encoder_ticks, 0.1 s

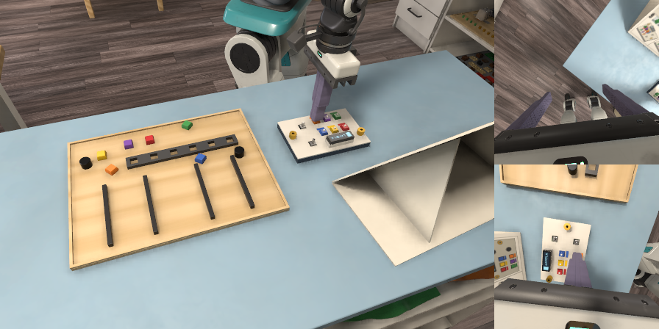R joints 108 -5 131 129 100 49 16, 251 -432 40, 1 -1 -100, -68 73 -1, 0. L joints 99 12 -87 88 98 -95 77, 440 2 234, 0 0 -100, 0 -100 0, 128. Torso joints 390. Base. Camera 342 -1037 552, -25 60 -76, 91 41 3
3278,1996,3534,3510,3191,2600,2228,0,3171,2184,1058,3052,3168,967,2923,128,390,0,0,2048

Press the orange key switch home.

3281,1992,3532,3512,3183,2601,2234,0,3173,2184,1060,3051,3170,965,2923,128,389,0,0,2048
